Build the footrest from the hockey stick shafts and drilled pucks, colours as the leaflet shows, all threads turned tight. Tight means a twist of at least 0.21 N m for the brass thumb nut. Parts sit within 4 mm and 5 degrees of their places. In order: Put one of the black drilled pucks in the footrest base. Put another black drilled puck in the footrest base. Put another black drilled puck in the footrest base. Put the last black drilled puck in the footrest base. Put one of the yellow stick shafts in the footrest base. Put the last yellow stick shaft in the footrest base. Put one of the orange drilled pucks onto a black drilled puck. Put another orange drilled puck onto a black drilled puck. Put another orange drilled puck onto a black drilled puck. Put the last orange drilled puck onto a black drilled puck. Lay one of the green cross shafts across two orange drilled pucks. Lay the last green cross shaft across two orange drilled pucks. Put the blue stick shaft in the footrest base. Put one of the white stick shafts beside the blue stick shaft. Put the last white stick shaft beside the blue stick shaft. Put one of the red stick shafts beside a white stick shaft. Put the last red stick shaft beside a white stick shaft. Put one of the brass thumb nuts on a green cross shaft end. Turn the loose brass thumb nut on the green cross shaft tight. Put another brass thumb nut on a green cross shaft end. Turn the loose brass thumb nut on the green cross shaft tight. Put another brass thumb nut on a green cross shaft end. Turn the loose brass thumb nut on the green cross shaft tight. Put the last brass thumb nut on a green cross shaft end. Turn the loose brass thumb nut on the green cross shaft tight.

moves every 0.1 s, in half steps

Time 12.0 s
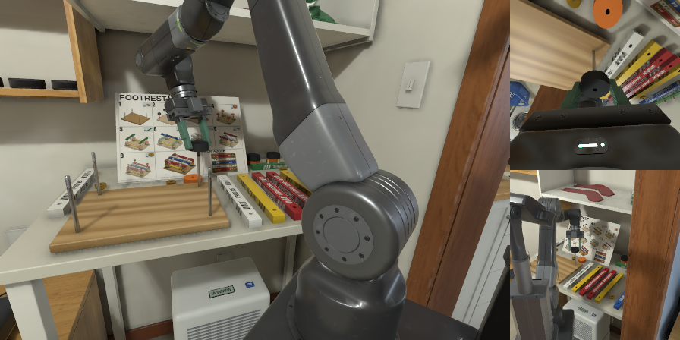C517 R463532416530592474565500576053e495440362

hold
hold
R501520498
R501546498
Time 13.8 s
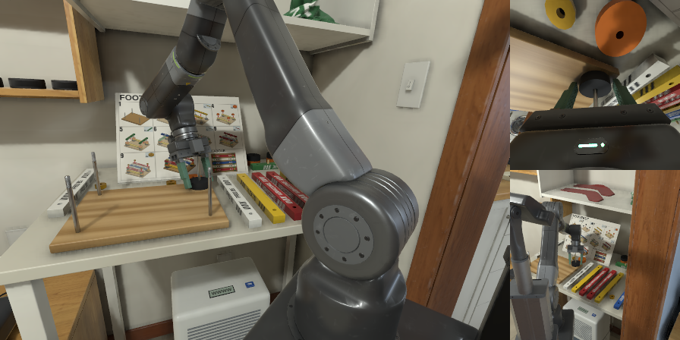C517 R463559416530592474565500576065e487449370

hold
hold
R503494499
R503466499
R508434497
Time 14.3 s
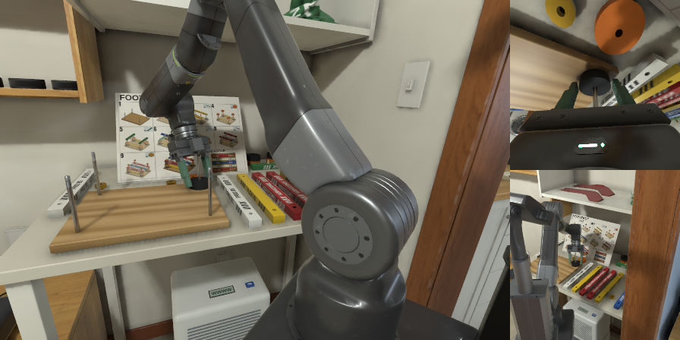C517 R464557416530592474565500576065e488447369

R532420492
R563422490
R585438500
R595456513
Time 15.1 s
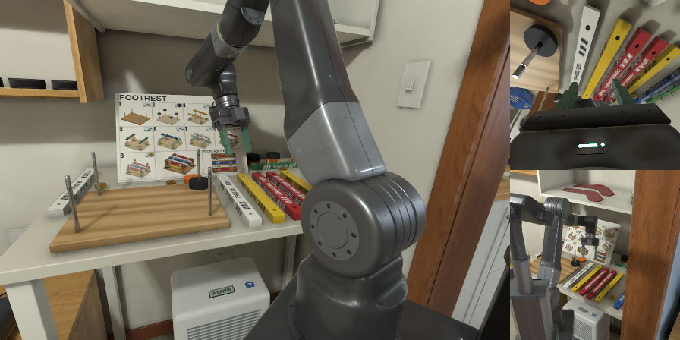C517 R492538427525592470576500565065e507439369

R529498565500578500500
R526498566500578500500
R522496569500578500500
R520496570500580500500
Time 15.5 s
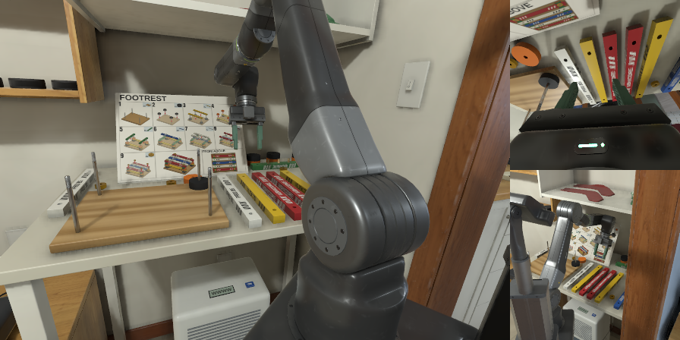C517 R497537443504592461599500511065e512445382

R520496570500580500500
R522496571502578501500
R521496572503578499500
R520498574501578498500
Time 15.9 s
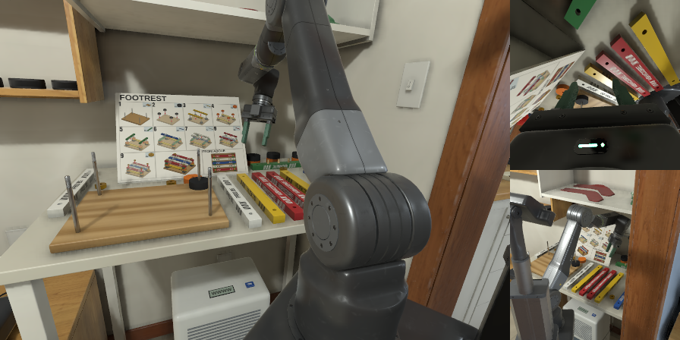C517 R502537459481592466588500452065e519450392

R522504575502580501500
R522510575502580501500
R523514573502578501500
R523520573502578501500
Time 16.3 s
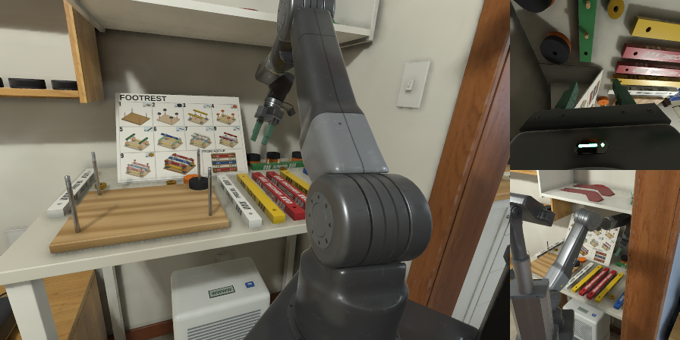C517 R506539476465592482545500410065e525455398

R525522574502580501500
R524524569500576500500
R518520554500560500500
R515512537503542499500
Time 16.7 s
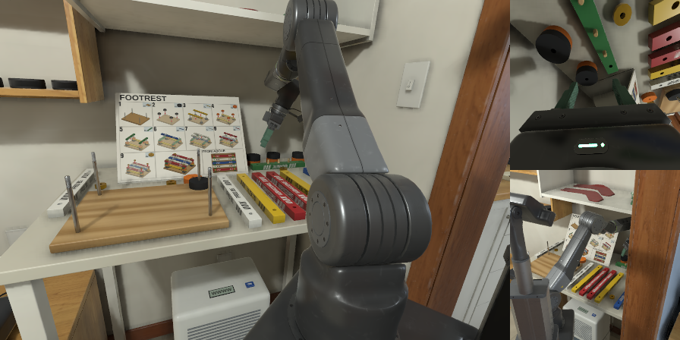C517 R511544492460592502492499400065e528458402

R507504518503522499500
R502500505503508499500
hold
hold
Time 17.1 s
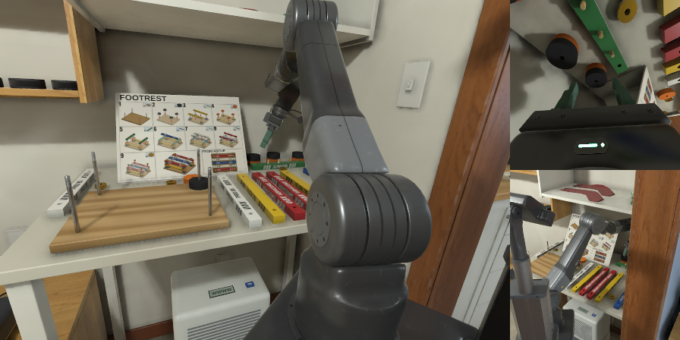C517 R512545495462592508481500402065e528459402

hold
R485522500500500500509
R470544504
R462554507
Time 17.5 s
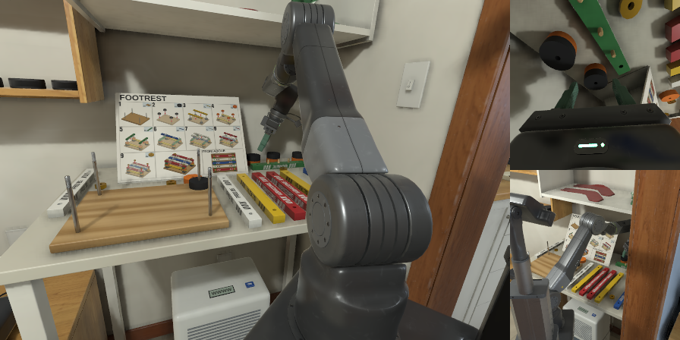C517 R509550495462592508481500402065e526461404

R463550506
R471538502
R483524499
R492510499
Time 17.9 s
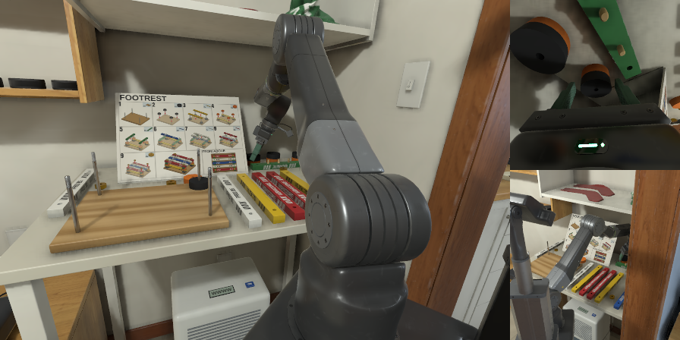C517 R502559496462592507481500402074e523465407

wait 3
R501498498500500500460
R501498498500500500460
R502498496500500500460
hold
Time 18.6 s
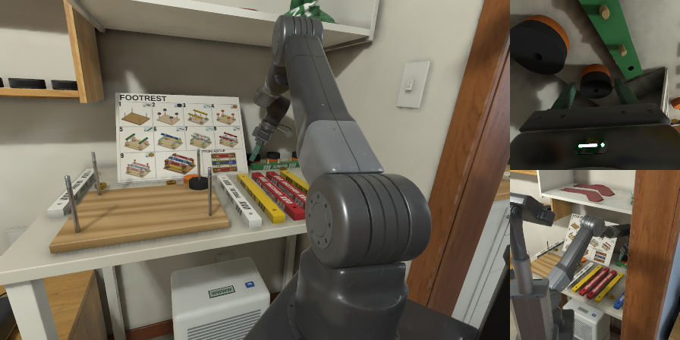C517 R502560497462592507481500402064e523465407

R501496498500500500460
R501498498500500500490
R500488496500500500490
R502470494500500500490
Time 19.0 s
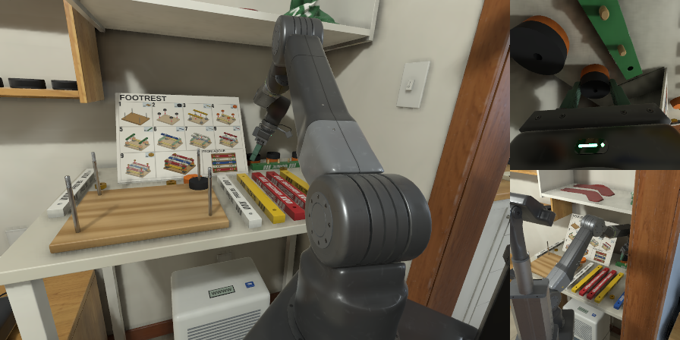C517 R502559496462592507481500402053e523465407

R518460479500500500490
R544462449
R556468422
R547470407
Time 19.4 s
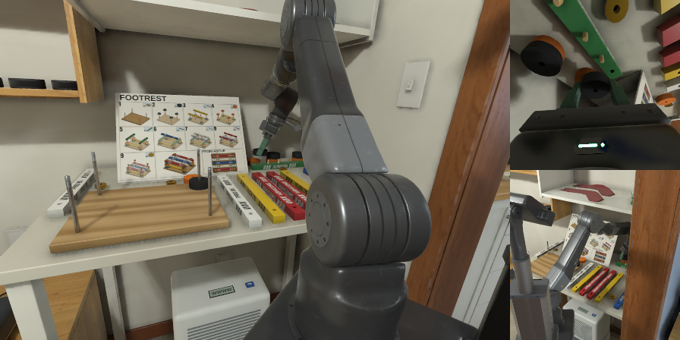C517 R510551487461592508481500402052e527455399

R526474400
R508476397
R490474398500496500500
R477474398500490500500
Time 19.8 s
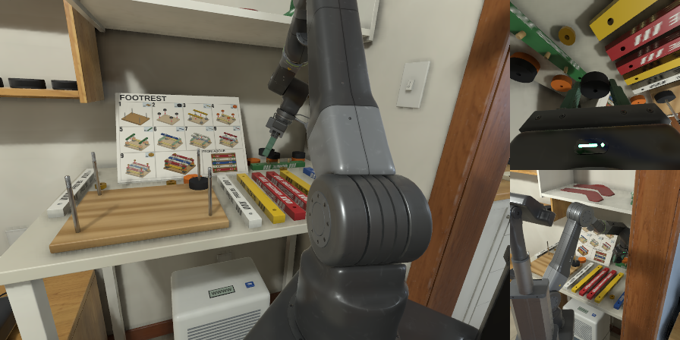C517 R512546465461592508482500402052e529442382

R469476397498478499500
R461476398498462499500
R459474399500450500500
R458474397500446500500
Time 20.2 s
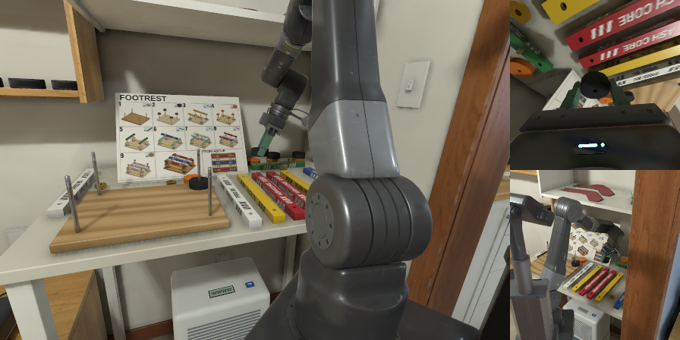C517 R505541443461592498508501400052e528434367

R458476397497444501500
R457476398497444501500
R456476400498446499500
R457474398500446500500
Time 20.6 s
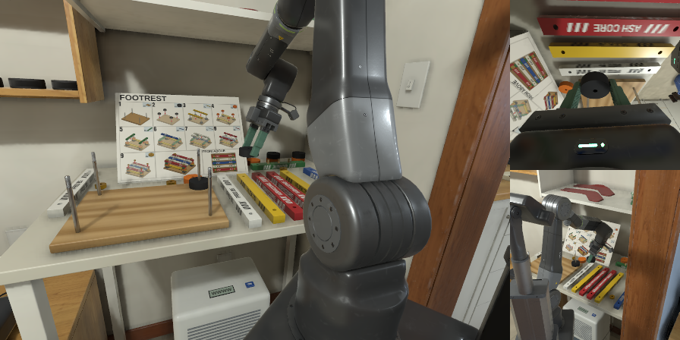C517 R496536421466592482547500412052e526429354

R459476399500446500500
R461476400498446499500
R460474402497444501500
R457474403499446502500
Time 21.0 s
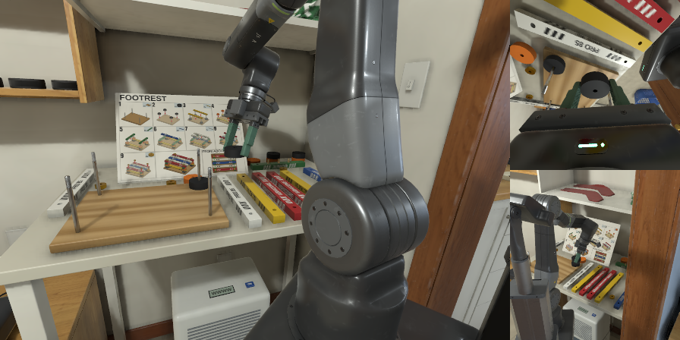C517 R488531399476592470578500438052e526426342

R460478402500446500500
R460482402498446499500
R465490415497452501500
R474498439499464502500
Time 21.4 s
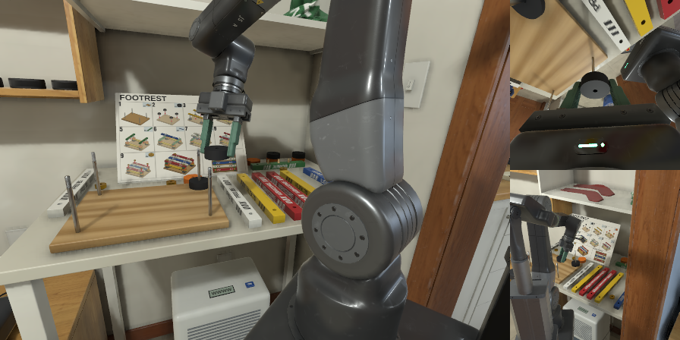C517 R480527378489592463596500472052e528425332

R485502465499480502500
R493502486498492499500
hold
hold
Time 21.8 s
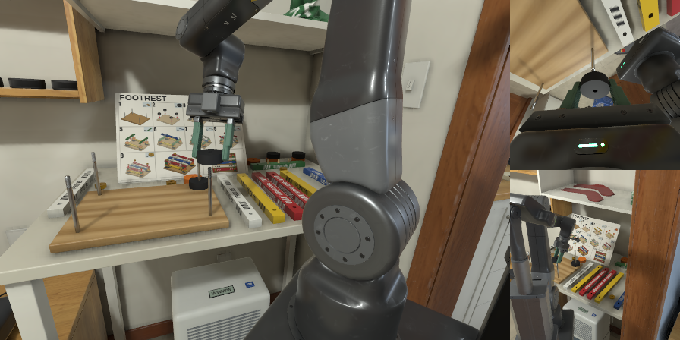C517 R478528374493592462598500481052e528425331

hold
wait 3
R499500502
hold
hold
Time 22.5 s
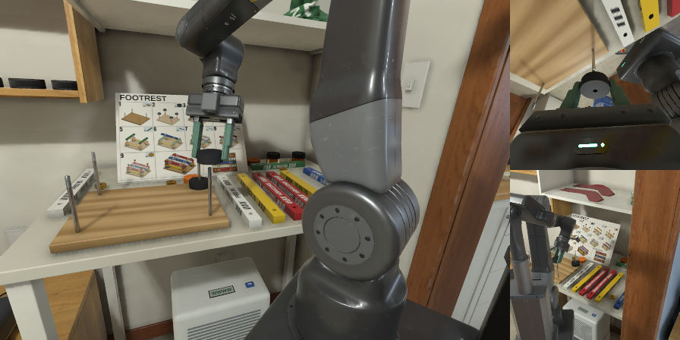C517 R478528374493592462598500481052e528425332

R501498498
hold
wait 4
R499504497
R499510497
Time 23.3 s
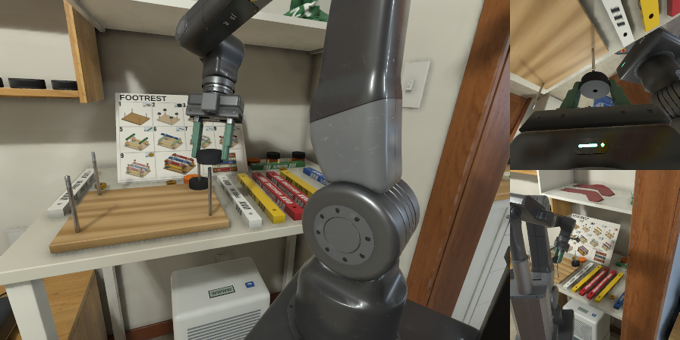C517 R478528374493592462598500481052e528425332

R499512497
R498512499
R500516500
R501518498
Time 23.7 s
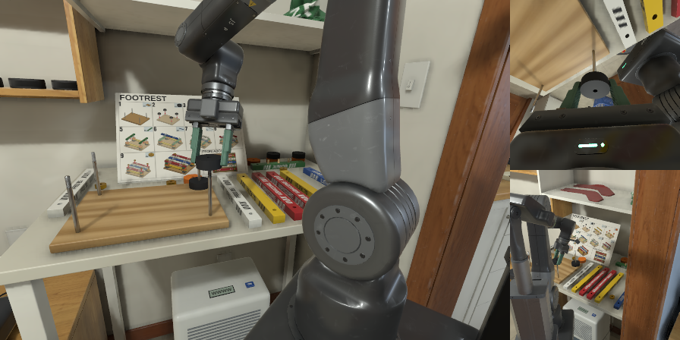C517 R477532374493592461598500481052e526425333

R501510498
hold
hold
R500520500
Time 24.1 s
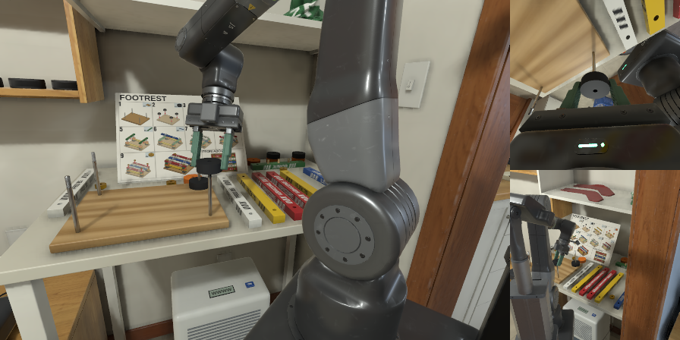C517 R477533374493592462598500481052e525426334

R500546500
R500568500
R501580498
R501582498
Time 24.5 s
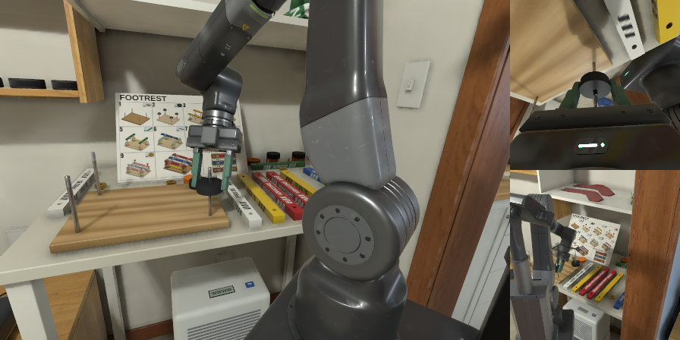C517 R477547374493592461598499481055e518427341

R500574500
R501554498
R501530498
R501512498
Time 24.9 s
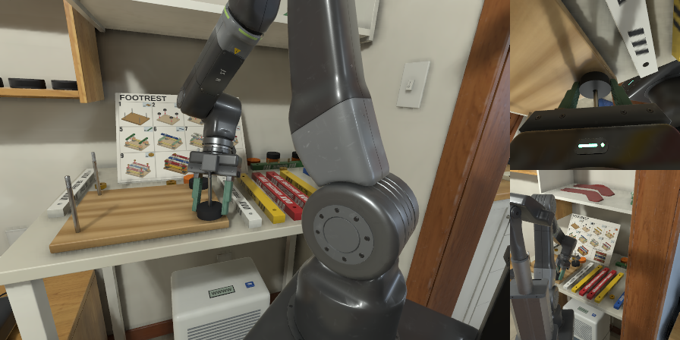C517 R477559374493592461598500481056e510431348

hold
hold
R501500498
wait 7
R501500498500500500510
R501500498500500500508
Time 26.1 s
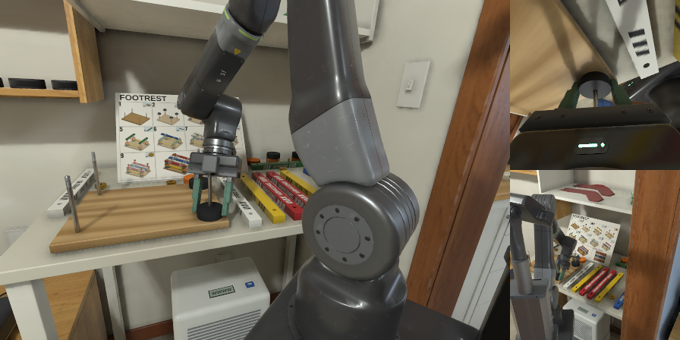C517 R477560374493592462598500481057e510431348

hold
hold
R500492500
R500466500
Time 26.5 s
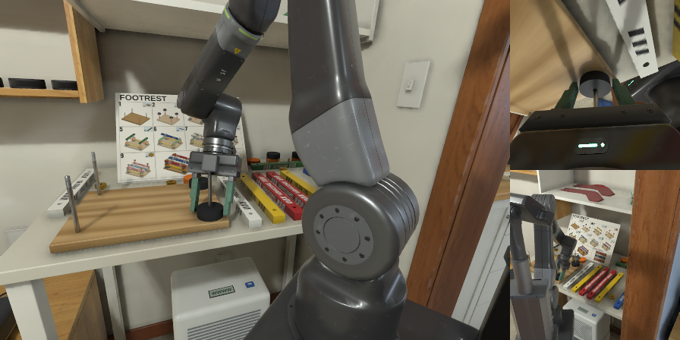C517 R477558374493592461598500481065e510430348

R505442504500498500500
R518440523500486500500
R530452550500474500500
R542474573500464500500
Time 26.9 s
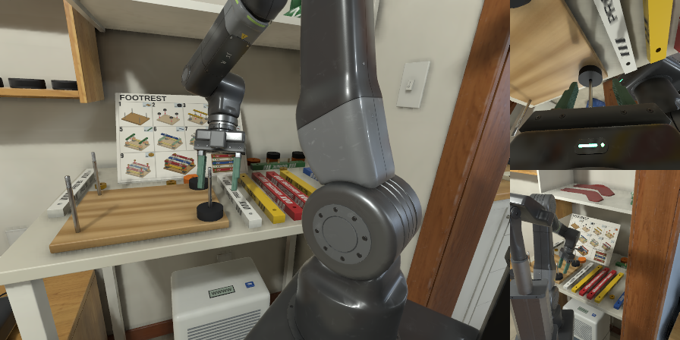C517 R482547381498592461600500495065e516428344

R552492586500456500500
R555498594500452500500
R555498594501452498500
R555498594501452498500
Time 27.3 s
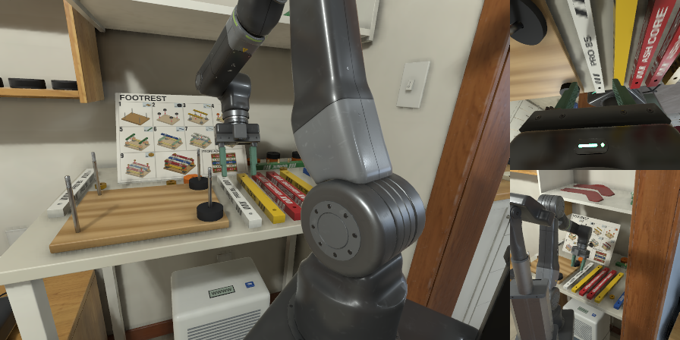C517 R493546402511592463595500530065e513432356

R555498594501452498500
R555496594501452498500
R555496594500452500500
R556498596502452501500
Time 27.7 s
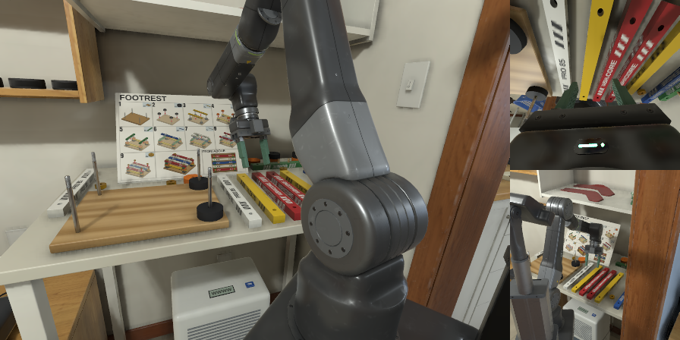C517 R505545423523592468579501562065e512437368

R556498596503452499500
R554496596503452499500
R553496595501452498500
R553496595501452498500
